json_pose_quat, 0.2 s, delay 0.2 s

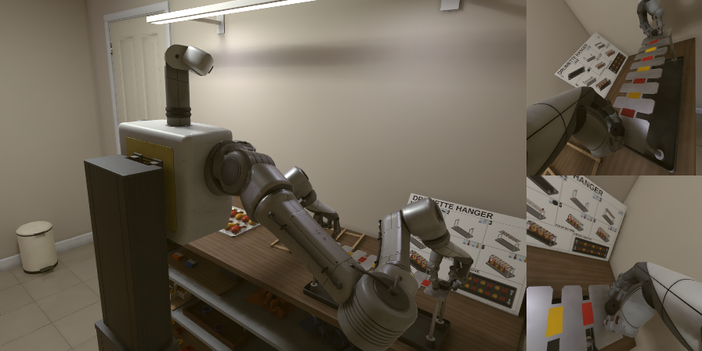R 448 -610 175, -1 0 -100, 77 -63 -1, 34, tips 14 25 134, 26 75 135, 7 75 135, -10 44 66. L 445 -239 177, 0 1 -100, -75 66 1, 21, tips 15 -31 134, 26 -68 135, 7 -68 134, -11 -43 68. Base. Camera -482 -765 691, 73 63 -27, 66 -75 2
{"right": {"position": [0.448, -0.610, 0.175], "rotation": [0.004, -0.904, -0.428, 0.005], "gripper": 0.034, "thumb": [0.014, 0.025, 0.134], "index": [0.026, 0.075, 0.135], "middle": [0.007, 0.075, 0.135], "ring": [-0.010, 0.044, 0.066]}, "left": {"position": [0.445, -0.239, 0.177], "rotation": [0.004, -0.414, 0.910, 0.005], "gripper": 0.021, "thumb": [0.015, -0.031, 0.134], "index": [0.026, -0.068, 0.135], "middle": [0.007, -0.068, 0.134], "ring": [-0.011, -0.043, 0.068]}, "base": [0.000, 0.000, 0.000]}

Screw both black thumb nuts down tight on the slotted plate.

{"right": {"position": [0.446, -0.609, 0.176], "rotation": [0.005, -0.634, -0.774, 0.001], "gripper": 0.035, "thumb": [0.014, 0.025, 0.133], "ring": [-0.010, 0.044, 0.071]}, "left": {"position": [0.445, -0.237, 0.177], "rotation": [0.003, -0.005, 1.000, 0.005], "gripper": 0.005, "thumb": [0.016, -0.042, 0.131], "index": [0.025, -0.061, 0.133], "middle": [0.006, -0.064, 0.133], "ring": [-0.011, -0.044, 0.063]}}
